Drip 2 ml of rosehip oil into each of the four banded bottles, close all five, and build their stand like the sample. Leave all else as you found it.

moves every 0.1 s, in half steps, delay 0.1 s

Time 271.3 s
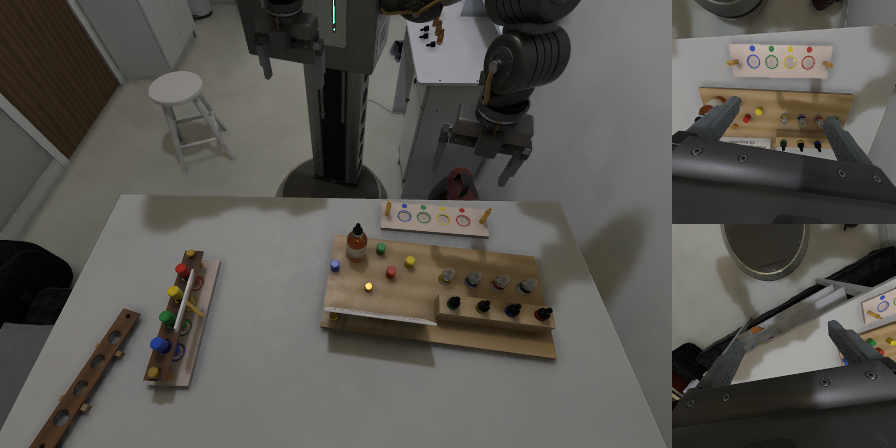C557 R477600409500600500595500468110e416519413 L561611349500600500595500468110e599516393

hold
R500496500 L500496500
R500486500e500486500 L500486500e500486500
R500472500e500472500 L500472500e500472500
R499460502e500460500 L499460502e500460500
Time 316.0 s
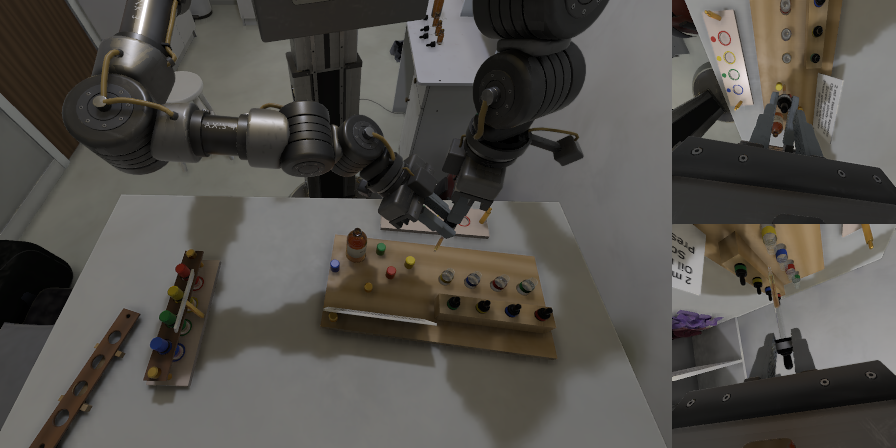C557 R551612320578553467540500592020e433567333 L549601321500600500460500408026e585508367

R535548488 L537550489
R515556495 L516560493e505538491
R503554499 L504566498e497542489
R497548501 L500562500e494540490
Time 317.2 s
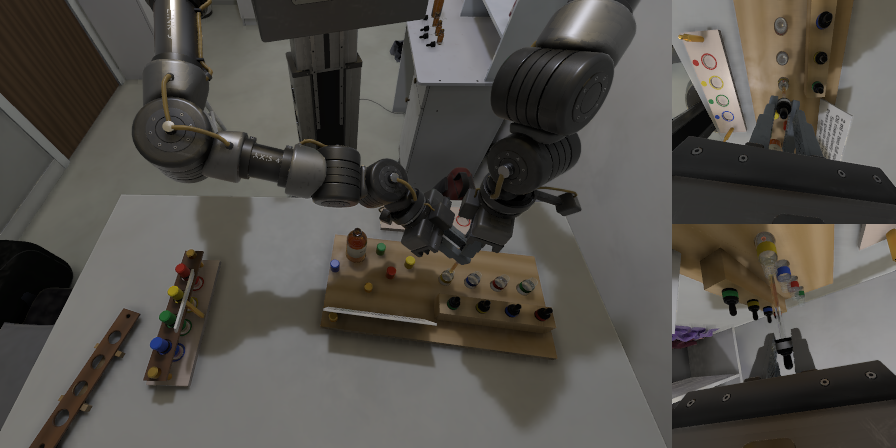C557 R560630317578553466540500592020e443578337 L558622318500600500460500408026e588522364

L500500500500498500474
hold
L500500500500500500500
hold
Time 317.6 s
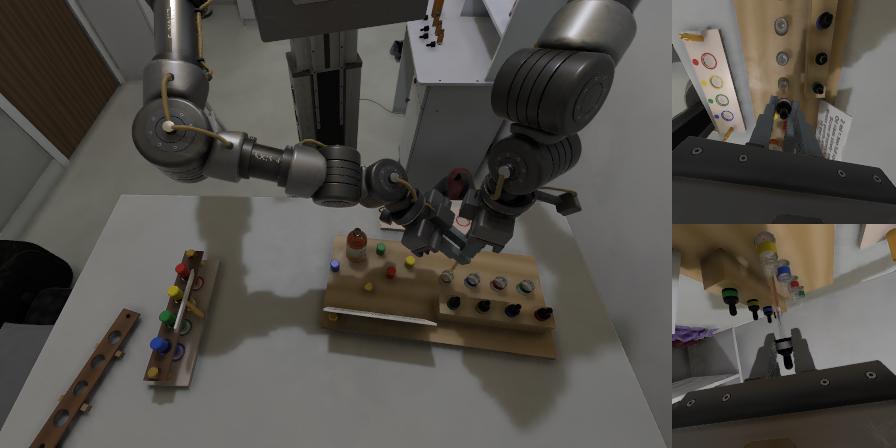C557 R560630317578553466540500592020e443578337 L558622318500600500461500408023e588522364

hold
hold
hold
hold
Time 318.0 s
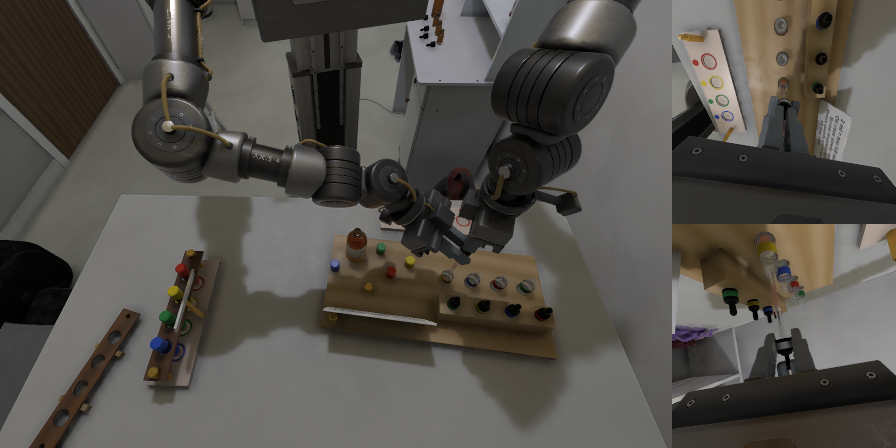C557 R560630317578553466540500592020e443578337 L558622318500600500460500408004e588522364

hold
hold
hold
hold
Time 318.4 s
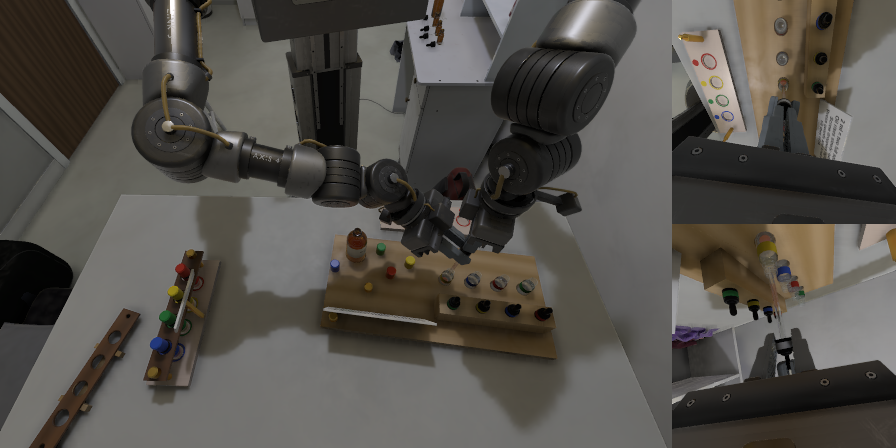C557 R560630317578553466540500592020e443578337 L558622318500600500460500408004e588522364

R500490500 L499492502
R500480500 L499480502
R500462500e497476489 L499462502
R497448501e495466485 L496450502
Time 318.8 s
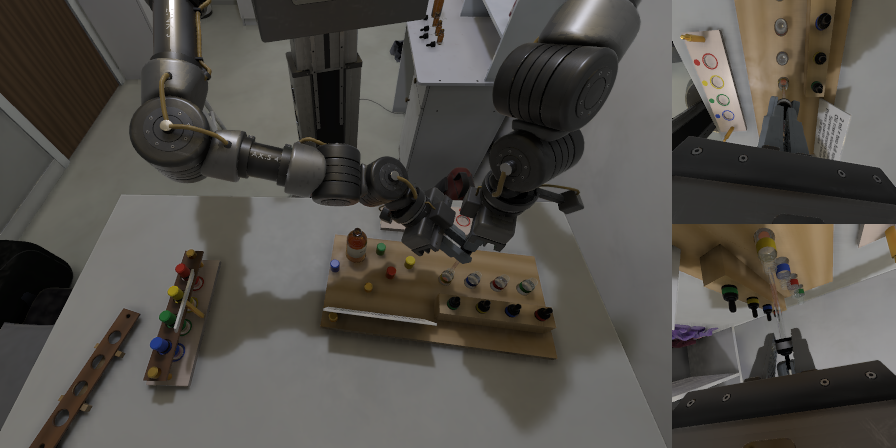C557 R560628317578553467539500592020e443577337 L559620318500600500460500408004e588520365

R484440504e481464484 L483440506
R468440511e465464484 L467440513
R444450520e443472490 L444452520
R424466527e425482498 L424466527
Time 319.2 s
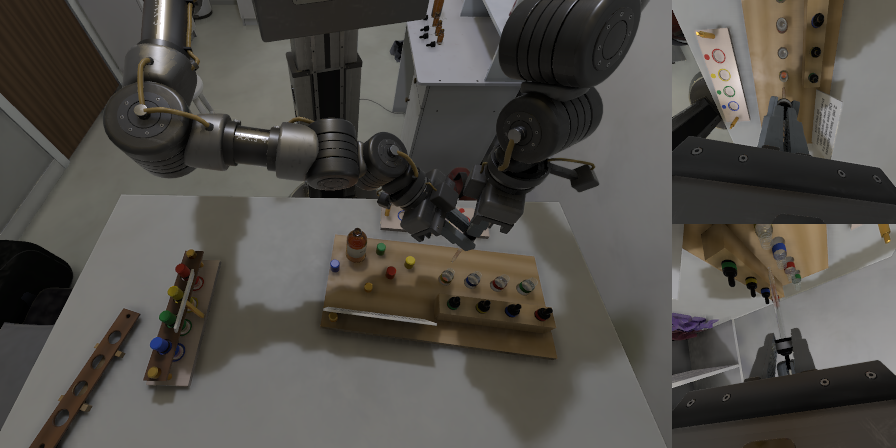C557 R557616318578553466540500592020e439569334 L555609319500600499460499408004e587512366

R407482531e411490506 L406484533
R398496535e401496514 L397496537
R397500537e401500523 L396500539
R397500537e397500530 L397500537
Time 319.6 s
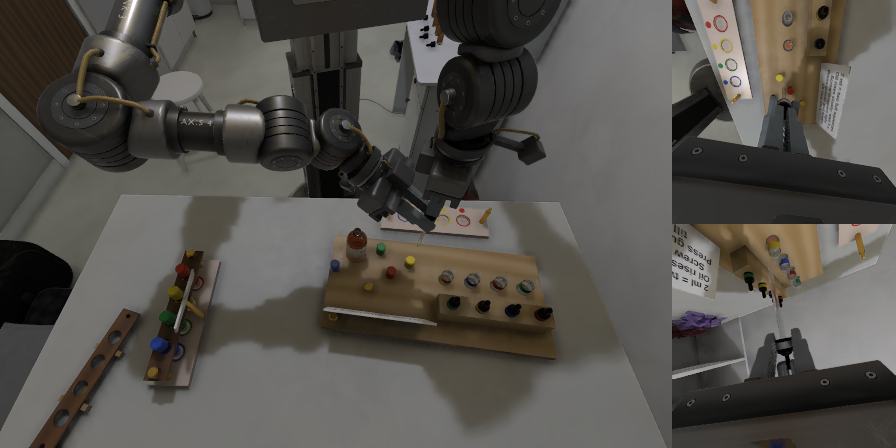C557 R538611325578553466540500592020e420567335 L536604326501600499460500408004e577509365

R405500535e404498534 L403500536
R417500530e417496535 L417500530
R437500524e437496528 L437502524
R460502516e458498520 L459502515
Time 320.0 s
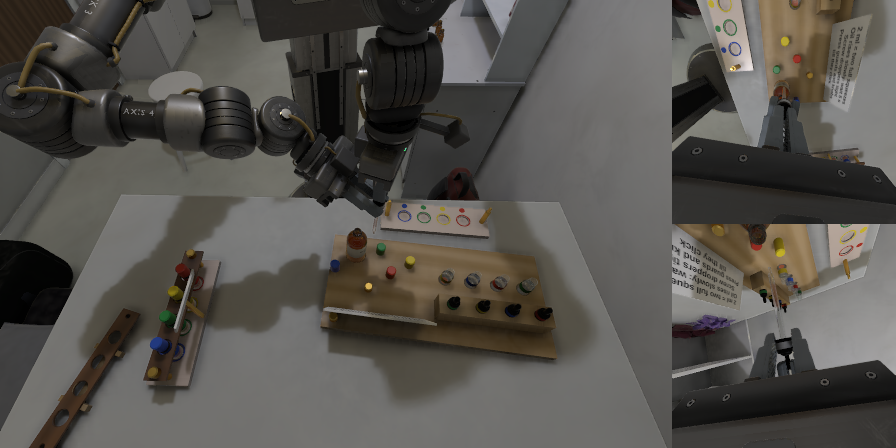C557 R518611332578553466540500592020e400567342 L516604333501600499460500408004e564509364

R482504508e480500511 L482504508
R496508502e494504506 L495510501
R500524500e498516508 L500524500
R500538500e497528512 L500538500
